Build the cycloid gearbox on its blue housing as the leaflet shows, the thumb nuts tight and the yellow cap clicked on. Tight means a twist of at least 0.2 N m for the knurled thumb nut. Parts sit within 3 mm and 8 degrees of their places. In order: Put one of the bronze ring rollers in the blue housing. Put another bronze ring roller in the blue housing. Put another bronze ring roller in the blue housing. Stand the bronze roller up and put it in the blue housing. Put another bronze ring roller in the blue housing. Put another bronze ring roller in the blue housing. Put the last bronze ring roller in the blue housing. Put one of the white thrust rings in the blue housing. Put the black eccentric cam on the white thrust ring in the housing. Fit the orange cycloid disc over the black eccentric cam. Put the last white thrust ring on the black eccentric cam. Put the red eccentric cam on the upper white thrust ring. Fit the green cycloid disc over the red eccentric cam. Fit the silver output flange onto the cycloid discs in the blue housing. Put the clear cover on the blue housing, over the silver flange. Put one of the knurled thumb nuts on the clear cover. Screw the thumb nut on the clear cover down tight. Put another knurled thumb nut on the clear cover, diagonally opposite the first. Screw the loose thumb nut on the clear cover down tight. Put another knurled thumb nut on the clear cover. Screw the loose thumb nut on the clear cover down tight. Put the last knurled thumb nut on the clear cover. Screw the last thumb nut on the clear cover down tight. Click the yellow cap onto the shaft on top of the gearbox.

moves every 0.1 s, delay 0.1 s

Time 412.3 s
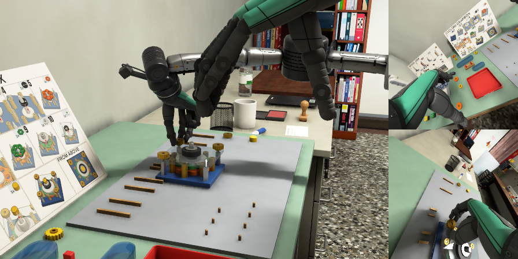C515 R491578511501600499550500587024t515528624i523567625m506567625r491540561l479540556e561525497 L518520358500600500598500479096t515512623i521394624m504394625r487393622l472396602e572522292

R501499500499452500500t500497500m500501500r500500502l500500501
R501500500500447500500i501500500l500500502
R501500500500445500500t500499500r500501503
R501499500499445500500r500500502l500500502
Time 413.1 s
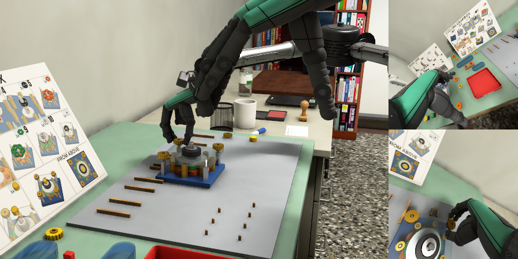C515 R492577510502600501415501552027t515525624i524568625m506568625r490540566l479539559e589521528 L518520358500600500598500479096t515512623i521394624m504394625r487393622l472396602e572522292

R500499501499467501500t500504500i500496500m500496500
R499499501t500501500m500501500
R499499501t501513497i499494499m500495498r500500499l500500499
Rt503529489i498487495m500487494r500500497l501500497
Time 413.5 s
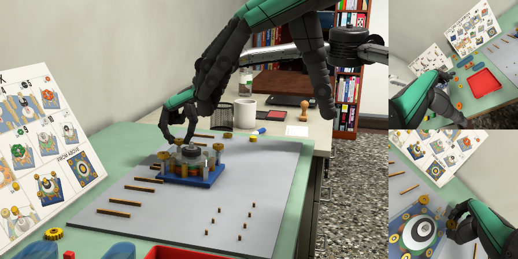C515 R492577510500600501401500516021t515528624i524563625m506565625r490540566l478539560e596523532 L518520358500600500598500479096t515512623i521394624m504394625r487393622l472396602e572522292

Rt504533487i497486495m500485494
Rt503529488i498488495m500488495r500500497l501501497
R499499500500510500500t504533486i497485495m499485494r500500497l501501497
R500500500500530500500t504532486
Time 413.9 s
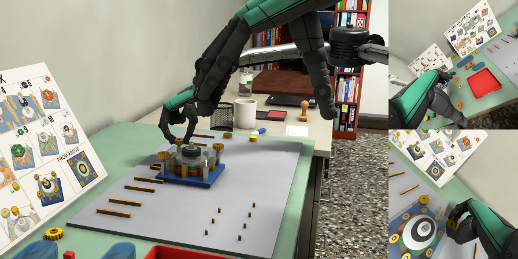C515 R492577510500600500402500518018t515530624i524562625m507563624r490540563l479539556e597523532 L518520358500600500598500479096t515512623i521394624m504394625r487393622l472396602e572522292

R499500500500547500500t503528489i498487496m499487495r500500497l500500498
R499500500500555500500t502525491i498488496m500488496r500501497l500500498
R499500500500557500500t502521493i498490497m500490497l500500498e461493472
R499500500500557500500t502518494i498492497m500492497r500501497l500501498
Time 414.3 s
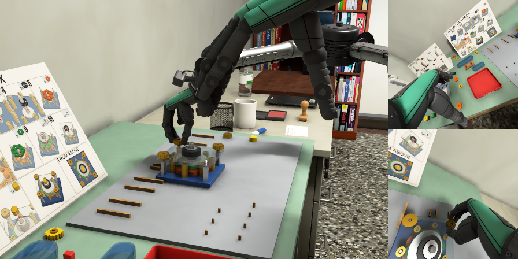C515 R492577510501600499433501575017t514530624i524562625m506563625r490540559l479540553e588521528 L518520358500600500598500479096t515512623i521394624m504394625r487393622l472396602e572522292

R499500500501557499500t502516495i498494498m500493497l500501498
R500500500501557499500t502514496i499495498m500494497r500501498
R500500500501555499500t501509498i499497499m500496499r500501500
R500500500500550500500t500502500i500499500m500499500r500500501l500500501
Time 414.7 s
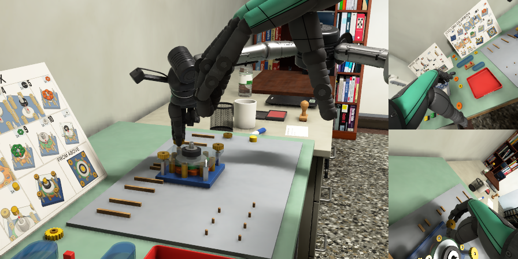C515 R491578511501600499509501600019t514529624i524563625m506563625r490541557l478541551e572521513 L518520358500600500598500479096t515512623i521394624m504394625r487393622l472396602e572522292

R500499500500545500500t501500500i500501500m500501500l500499501
R501500499501531499500t501499500i500501500m500501500
R501500499501512499500t501499500i500502500m500502500
R500500500500489500500t501498500i500502500m500502500
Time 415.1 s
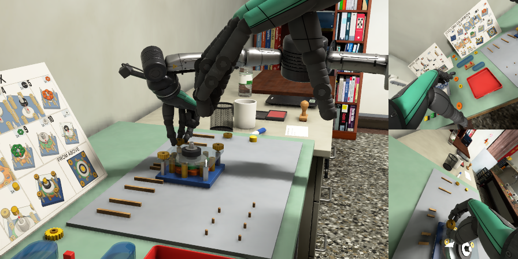C515 R491578511501600499559500581022t514528624i524565625m506566625r490541558l478540552e560525496 L518520358500600500598500479096t515512623i521394624m504394625r487393622l472396602e572522292

R500500500500469501500t500496500i500503500m500503500
R501499500500457500500
R501499500500451500500t500498500
R501500500500447500500r500500502l500500503
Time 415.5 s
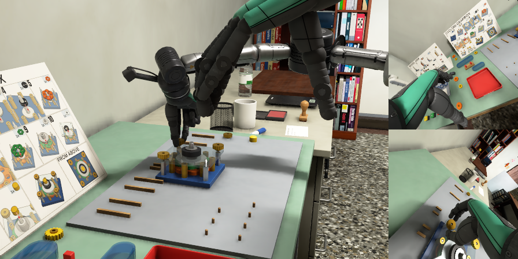C515 R491578511501600499516500599029t514524624i524568625m506568625r490541558l478540552e567522507 L518520359500600500598500479096t515512623i521394624m504394625r487393622l472396602e572522292

R501500500499445500500t501500500l501500503
R501499500499444500500r500499506
R501499500499445500500l501500502
R500499500499445501500t501504500i499496500m500496500r500500506l500499505
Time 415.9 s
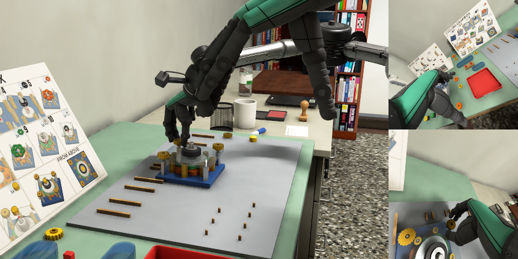C515 R492578510502600500439501579029t515524624i524568625m506569625r490540562l479540555e582520523 L518520358500600500598500479096t515512623i521394624m504394625r487393622l472396602e572522292

R500499501499446501500t500505500i499495500m500495500r500500503l500499504
R500499501500452501500m500495500e524504514
R499498501500472501500t500504500i500499500m500499500
R499499501499497501500t501509497i499495498m500496498
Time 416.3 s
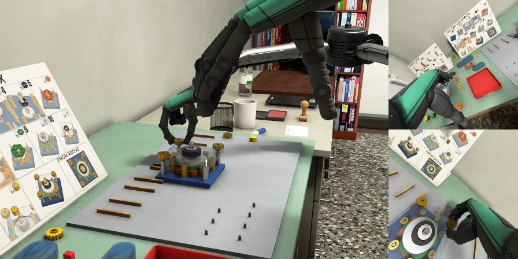C515 R492577510501600501402501520022t515528624i523565626m506565626r490540566l478539559e595522532 L518520359500600500598500479096t515512623i521394624m504394625r487393622l472396602e572522292

R500500500499525500500t502524491i498488496m500489495r500500497l501501498
R500500500499545500500t504536484i498482494m499483492
R499499500500554500500t504533486i498483494m499484493r500500497l501501497
R499499500501556500500t505533486i497482494m499483493r500500497l500500498
